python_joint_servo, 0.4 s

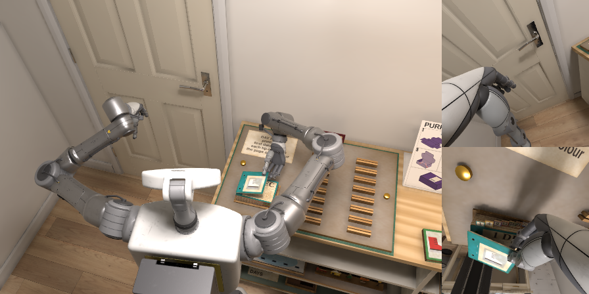R joints 78 47 -89 80 131 -100 76, 515 -190 115, -92 38 -12, -1 -33 -94, 0, tips 18 45 134, 26 58 135, 7 58 135, -11 57 129. L joints 39 68 -19 131 60 -94 55, 585 336 290, 0 0 -100, -100 0 0, 104, tips 9 10 133, 25 -112 135, 7 -113 135, -11 -113 131. Torso joints 716. Base. Camera -467 -243 1523, 61 14 -78, 15 -99 -6
right.servo_j([1.360, 0.818, -1.556, 1.390, 2.281, -1.739, 1.332])
right.gripper.move(0.000)
right.move_thumb(0.018, 0.045, 0.134)
right.move_index(0.026, 0.058, 0.135)
right.move_middle(0.007, 0.058, 0.135)
right.move_ring(-0.011, 0.057, 0.129)
left.servo_j([0.685, 1.195, -0.323, 2.281, 1.046, -1.640, 0.957])
left.gripper.move(0.104)
left.move_thumb(0.009, 0.010, 0.133)
left.move_index(0.025, -0.112, 0.135)
left.move_middle(0.007, -0.113, 0.135)
left.move_ring(-0.011, -0.113, 0.131)
torso.move(0.716)
base.move(0.000, 0.000, 0.000)

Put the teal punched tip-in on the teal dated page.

right.servo_j([1.343, 0.804, -1.557, 1.373, 2.266, -1.731, 1.321])
right.move_thumb(0.019, 0.064, 0.126)
right.move_index(0.023, 0.046, 0.130)
right.move_middle(0.006, 0.052, 0.133)
right.move_ring(-0.011, 0.057, 0.130)
